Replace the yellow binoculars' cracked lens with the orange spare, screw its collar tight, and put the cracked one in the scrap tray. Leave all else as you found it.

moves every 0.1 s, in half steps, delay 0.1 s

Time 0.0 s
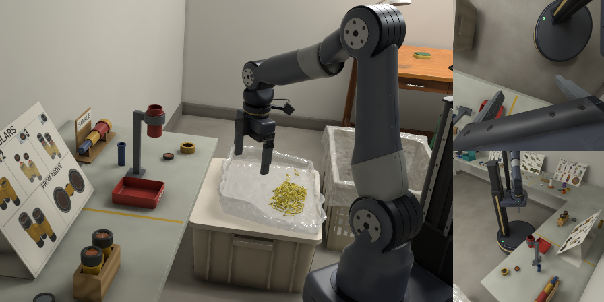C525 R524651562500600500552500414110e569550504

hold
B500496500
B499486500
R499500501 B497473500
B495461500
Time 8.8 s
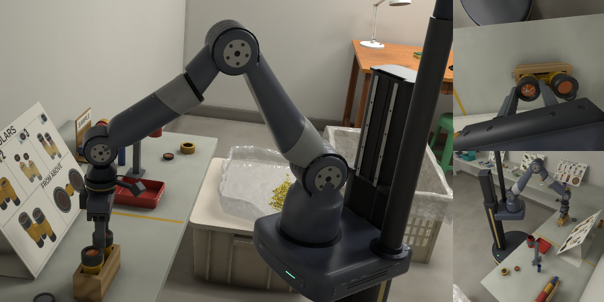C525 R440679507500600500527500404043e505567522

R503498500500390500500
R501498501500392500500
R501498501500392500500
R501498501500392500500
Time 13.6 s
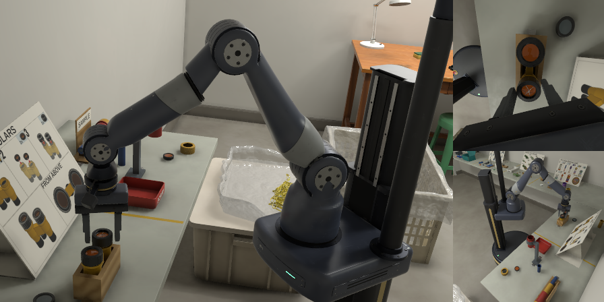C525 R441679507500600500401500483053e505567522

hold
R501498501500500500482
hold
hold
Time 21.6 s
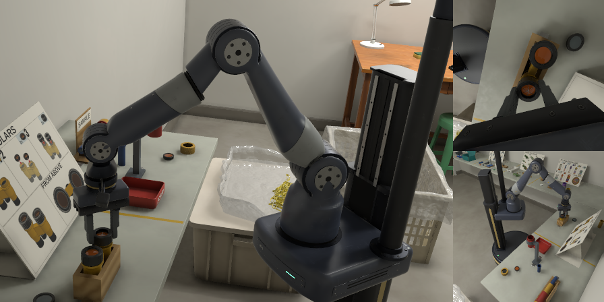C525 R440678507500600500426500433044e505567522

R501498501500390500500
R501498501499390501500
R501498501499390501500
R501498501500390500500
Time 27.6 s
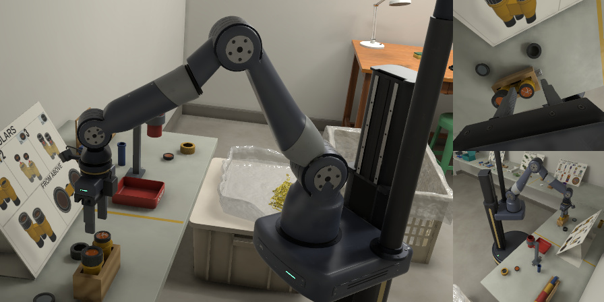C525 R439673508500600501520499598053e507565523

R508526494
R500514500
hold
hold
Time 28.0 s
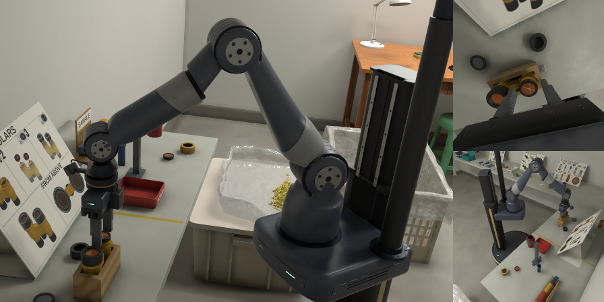C525 R440677507500600500519500598053e505566522

hold
hold
R501500501500500500480
hold
hold
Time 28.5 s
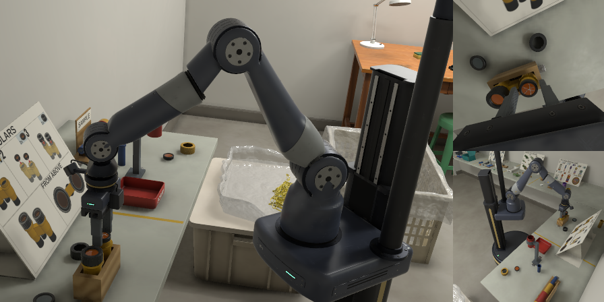C525 R440678507500600500519500598037e505566522

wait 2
R503498500500500500495
R501490501
R501476501
R503468517500506500500
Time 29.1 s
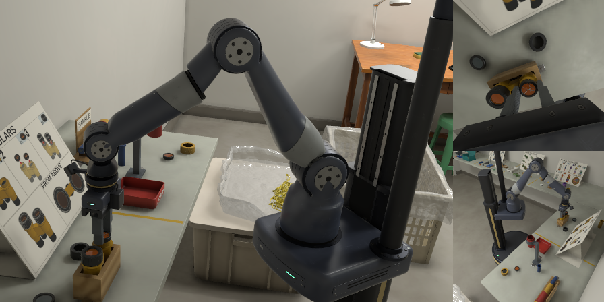C525 R440676507500600500519500598036e506565522

R506470542500518500500
R511488566500528500500
R512510576500534500500
R512532579500534500500
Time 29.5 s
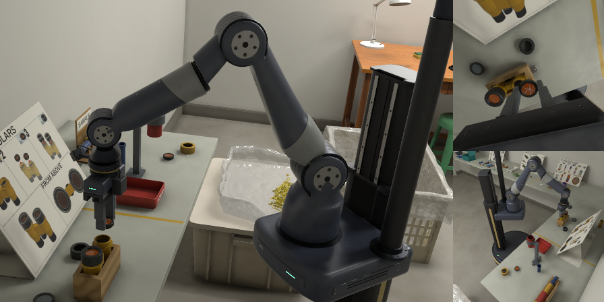C525 R442672517500600500533500594036e509563528

R512550576501534501500
R509566565501530501500
R508580549500522500500
R506580531501514499500
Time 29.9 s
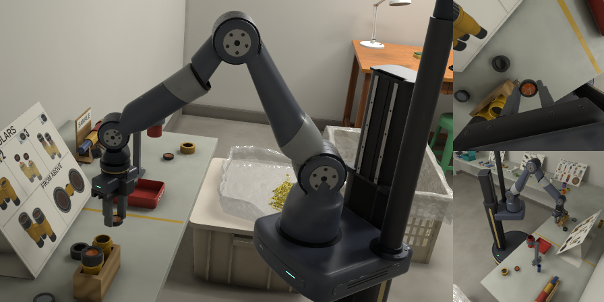C525 R444684532500600500554500584036e503567534

R503570517
R503550506501502501500
R501534501
R500518500
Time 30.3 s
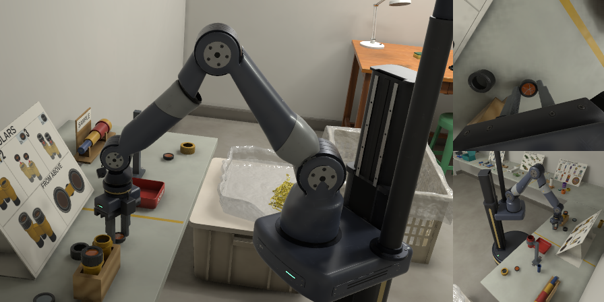C525 R444698535500600500558500581036e496573535

hold
R503498500
R503498500
hold
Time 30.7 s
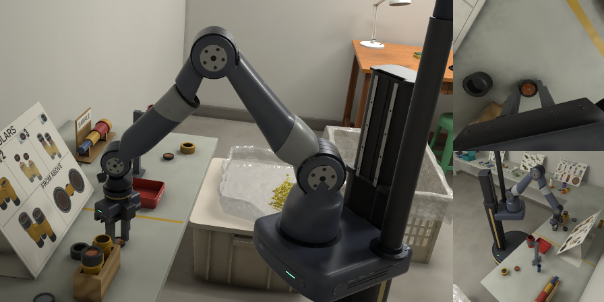C525 R444700535500600500558500581036e496574535

R500500500500500500512
hold
hold
hold
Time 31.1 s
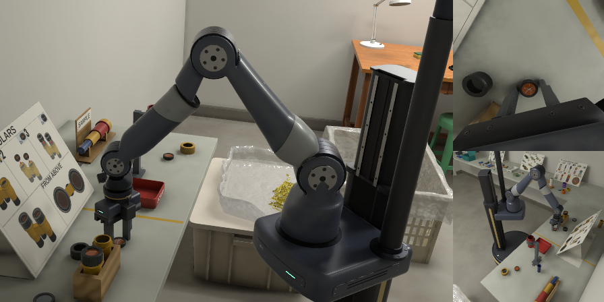C525 R444700535500600500558500581048e496574535

R501488501
R503470503
R510450515500504500500
R519436538500512500500
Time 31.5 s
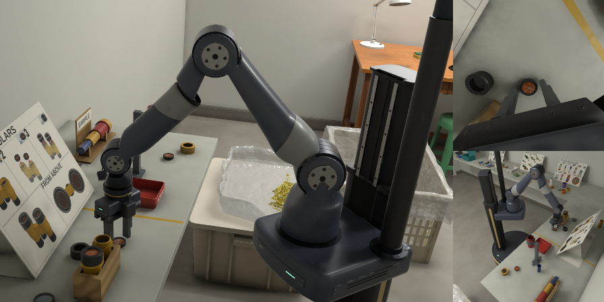C525 R444696536500600500559500581048e499570536

R530440563500520500500
R540456584500528500500
R548474597500532500500
R549488601500534500500
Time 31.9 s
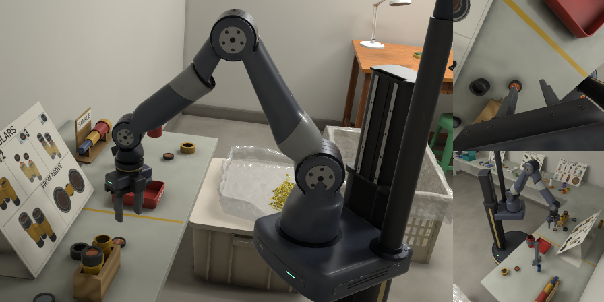C525 R451685551500600500571500570048e509563544

R551498603500536500500
R549502601500536500500
R549506604501536499500
R548510603501536499500
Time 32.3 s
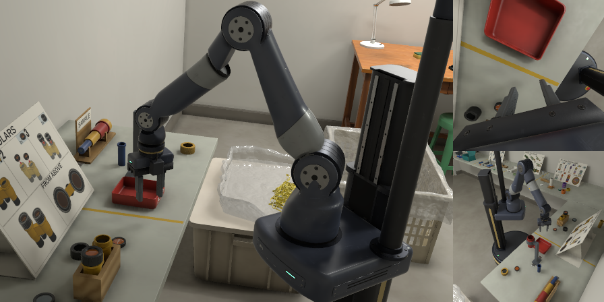C525 R462684573499600499587501549048e514561554

R549512604501536499500
R549512601501536499500
R549512601503536500500
R548510603501536501500
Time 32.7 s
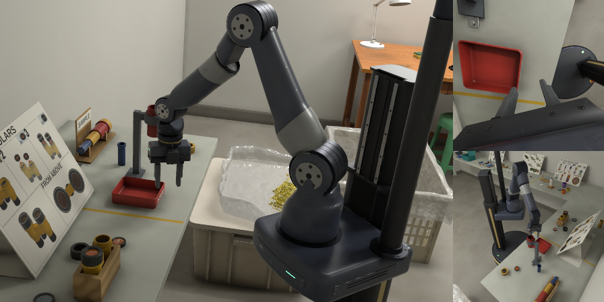C525 R472687595500600500597500523048e518563566

R545510603500534500500
R539510606501532499500
R529512607501528499500
R518512610501528499500
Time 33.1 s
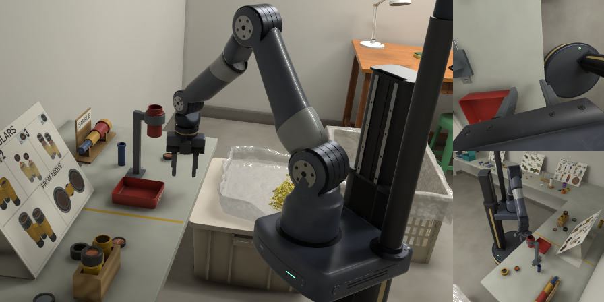C525 R481689618500600500600500498048e520568579

R504510610501524499500
R488510612501520501500
R471510606501514501500
R457508601501510499500
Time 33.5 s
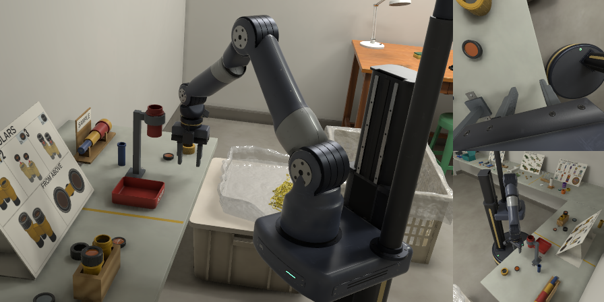C525 R480692642500600500598500481048e519580592

R447506591501508499500
R439506580501506501500
R444504563
R458502540
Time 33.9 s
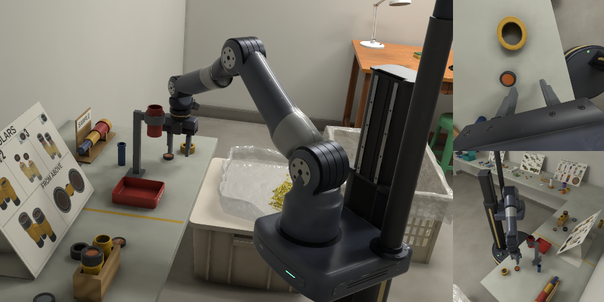C525 R469694661500600500597500476048e512597601

R475500520
R490500507
hold
hold
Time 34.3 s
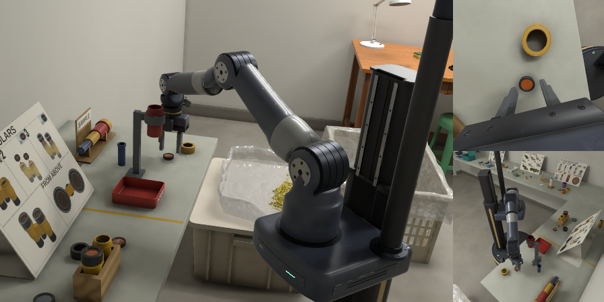C525 R464694665500600500597500476048e511602603

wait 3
R500498497
R499496496
hold
hold
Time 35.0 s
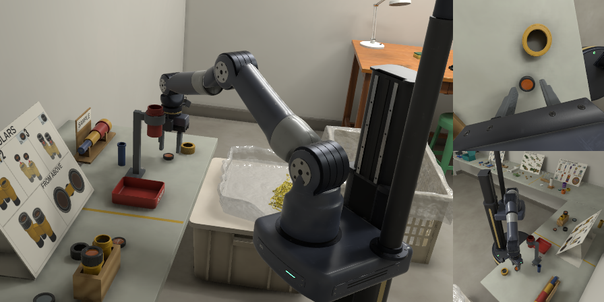C525 R464694665500600500597500476048e511602602

R501500499
hold
R501502499
R499514499
R496526499
R496528499
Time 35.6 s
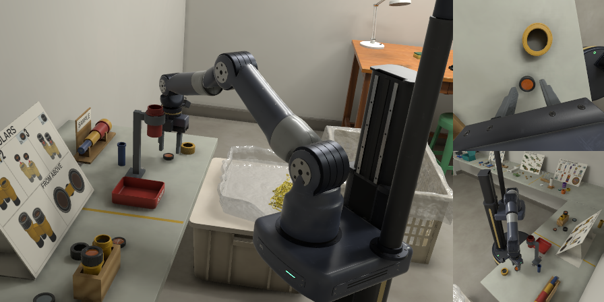C525 R464696665500600500597500476048e510604603

R499524499
R500512497
hold
hold
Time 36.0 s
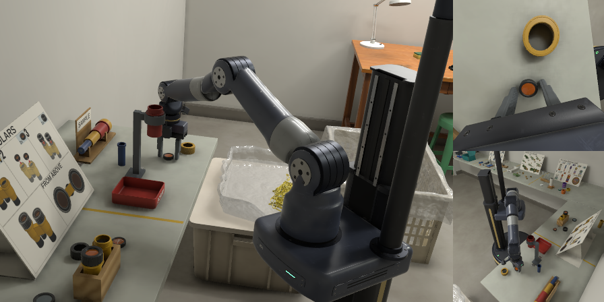C525 R463700665500600500597500476048e509606603

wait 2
R500498500500502500484
hold
R501500499500500500500
hold
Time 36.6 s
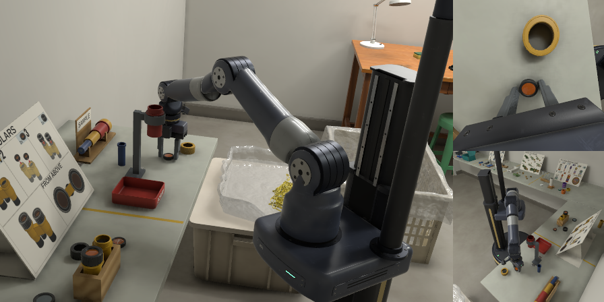C525 R463700665500600500597500475037e509606603

hold
hold
R504492496
R508478491
R522466477500498500500
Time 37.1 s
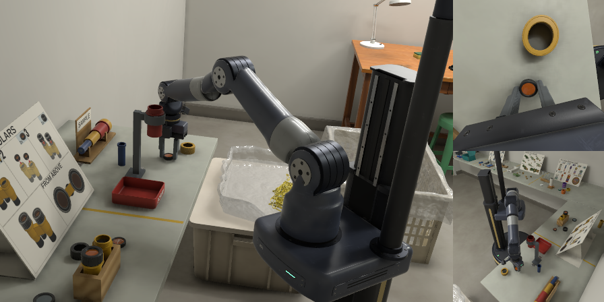C525 R464699665500600500597500476036e510603603

R543466456500496500500
R562474437500496500500
R571482424500496500500
R568486416500492500500
